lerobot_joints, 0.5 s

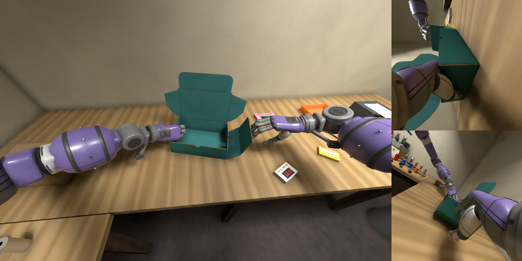R joints 70 63 -53 77 143 -70 -91, 489 -249 89, 8 52 -85, 14 84 53, 51, tips 15 13 125, 21 79 126, 4 79 125, -12 80 122. L joints 82 50 -82 99 63 -12 -57, 578 85 30, 77 -12 -62, 8 99 -9, 5, tips 14 -36 125, 20 -55 125, 4 -57 126, -12 -60 122. Torso joints 439. Base. Head 0 46. Camera 162 0 474, 69 0 -72, 0 -100 0
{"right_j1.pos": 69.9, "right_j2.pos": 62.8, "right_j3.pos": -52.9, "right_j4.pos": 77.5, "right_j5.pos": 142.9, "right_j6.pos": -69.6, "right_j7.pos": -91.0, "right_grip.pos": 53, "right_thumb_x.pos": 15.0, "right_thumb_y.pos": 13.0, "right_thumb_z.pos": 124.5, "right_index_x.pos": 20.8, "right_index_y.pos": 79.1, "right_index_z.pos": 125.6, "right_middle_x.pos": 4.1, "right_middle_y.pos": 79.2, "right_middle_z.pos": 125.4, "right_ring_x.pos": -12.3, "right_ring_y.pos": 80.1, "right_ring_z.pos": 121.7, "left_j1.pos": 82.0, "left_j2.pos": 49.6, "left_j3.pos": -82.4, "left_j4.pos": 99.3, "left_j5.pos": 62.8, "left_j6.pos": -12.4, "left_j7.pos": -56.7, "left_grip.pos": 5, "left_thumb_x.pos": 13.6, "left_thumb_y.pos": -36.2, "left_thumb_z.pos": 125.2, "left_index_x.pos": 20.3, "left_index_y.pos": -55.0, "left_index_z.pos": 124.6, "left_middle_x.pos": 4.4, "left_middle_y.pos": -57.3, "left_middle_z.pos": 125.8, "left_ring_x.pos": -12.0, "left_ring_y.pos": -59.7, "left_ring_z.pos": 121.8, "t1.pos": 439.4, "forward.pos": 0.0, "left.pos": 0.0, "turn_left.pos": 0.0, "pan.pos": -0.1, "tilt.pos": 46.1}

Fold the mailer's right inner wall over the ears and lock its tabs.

{"right_j1.pos": 75.0, "right_j2.pos": 59.2, "right_j3.pos": -54.8, "right_j4.pos": 86.3, "right_j5.pos": 134.1, "right_j6.pos": -61.3, "right_j7.pos": -77.6, "right_grip.pos": 52, "right_thumb_x.pos": 15.1, "right_thumb_y.pos": 13.9, "right_thumb_z.pos": 124.5, "right_index_x.pos": 20.8, "right_index_y.pos": 79.4, "right_index_z.pos": 125.7, "right_middle_x.pos": 4.0, "right_middle_y.pos": 79.2, "right_middle_z.pos": 125.5, "right_ring_x.pos": -12.4, "right_ring_y.pos": 80.3, "right_ring_z.pos": 121.7, "left_j1.pos": 79.1, "left_j2.pos": 49.1, "left_j3.pos": -80.7, "left_j4.pos": 98.2, "left_j5.pos": 59.0, "left_j6.pos": -10.6, "left_j7.pos": -56.4, "left_grip.pos": 0, "left_thumb_x.pos": 16.1, "left_thumb_y.pos": -53.8, "left_thumb_z.pos": 118.7, "left_index_x.pos": 20.0, "left_index_y.pos": -47.9, "left_index_z.pos": 121.8, "left_middle_x.pos": 3.9, "left_middle_y.pos": -51.4, "left_middle_z.pos": 123.0, "left_ring_x.pos": -11.8, "left_ring_y.pos": -56.7, "left_ring_z.pos": 120.8, "t1.pos": 439.0, "forward.pos": 0.0, "left.pos": 0.0, "turn_left.pos": 0.0, "pan.pos": 0.0, "tilt.pos": 46.1}
